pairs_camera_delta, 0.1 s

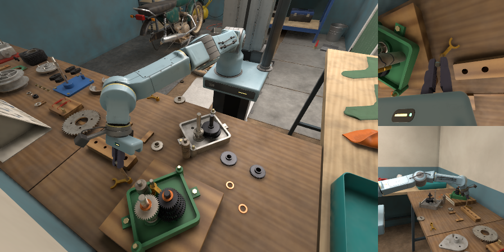R -210 105 511, -14 95 27, -85 -26 45, 9. Base. Camera 538, -3 -69 -72

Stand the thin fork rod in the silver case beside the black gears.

position x=+13 y=-7 z=+5 rotation rx=+3.7 ry=+0.1 rz=-1.2 grip=-8 | base forward=+0 left=+0 turn_left=+0.0
